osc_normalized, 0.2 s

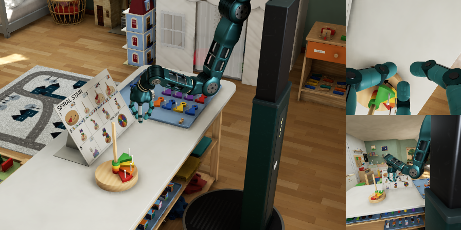R 377 272 196, 2 0 -100, -99 12 -2, 21, tips 0 -19 152, 16 10 152, -16 10 153. Base. Camera -529 1862 1327, 37 -77 -52, -90 -43 1

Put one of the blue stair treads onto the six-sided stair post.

[0.077, -0.351, -0.087, 0.049, -0.071, -0.613, 0.70, 0.000, 0.000, 0.000, 0.000, 0.000, 0.000, 0.000, 0.000, 0.000, 0.000, 0.000, 0.000]
